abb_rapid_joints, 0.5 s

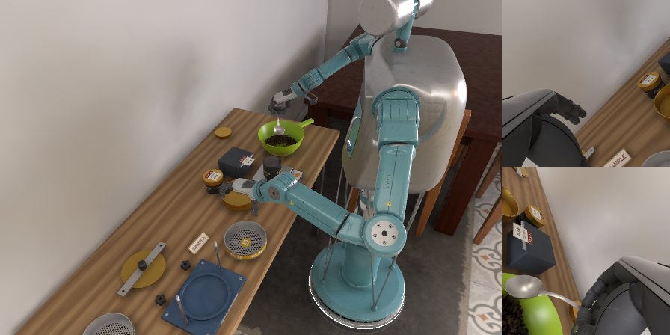R joints 26 68 -54 121 9 -41 48, 451 -289 190, 33 -11 -94, 87 41 26, 0, tips 18 37 106, 19 55 109, 6 34 94. L joints -3 60 -4 119 50 -43 10, 452 329 248, 28 -10 -95, -90 32 -30, 96, tips 15 12 123, 21 -106 124, 4 -106 125. Torso joints 442. Base. Camera 189 1081 1076, 21 -73 -65, -97 -23 -6
T_ROB_R: MoveAbsJ [25.9,67.7,-54.2,120.5,8.7,-40.9,47.7], vmax, fine, tool0;
T_ROB_R: g_MoveTo 0.0;
T_ROB_R: Set_thumb [18.1,37.4,105.7];
T_ROB_R: Set_index [18.6,54.9,108.9];
T_ROB_R: Set_middle [5.9,34.2,94.0];
T_ROB_L: MoveAbsJ [-3.1,59.6,-3.6,119.1,50.3,-42.6,10.5], vmax, fine, tool0;
T_ROB_L: g_MoveTo 96.0;
T_ROB_L: Set_thumb [15.2,12.0,123.1];
T_ROB_L: Set_index [21.2,-105.7,124.2];
T_ROB_L: Set_middle [4.1,-106.2,125.3];
Set_torso [442.1];
Set_base [0.0,0.0,0.0];

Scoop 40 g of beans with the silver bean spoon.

T_ROB_R: MoveAbsJ [40.9,75.8,-70.1,102.0,51.3,-14.5,19.1], vmax, fine, tool0;
T_ROB_R: g_MoveTo 0.4;
T_ROB_R: Set_thumb [18.3,39.3,104.9];
T_ROB_R: Set_index [19.1,52.2,107.3];
T_ROB_R: Set_middle [5.8,34.8,93.7];
T_ROB_L: MoveAbsJ [-3.1,59.6,-3.6,119.2,50.3,-42.7,10.5], vmax, fine, tool0;
Set_base [0.0,0.2,0.0];
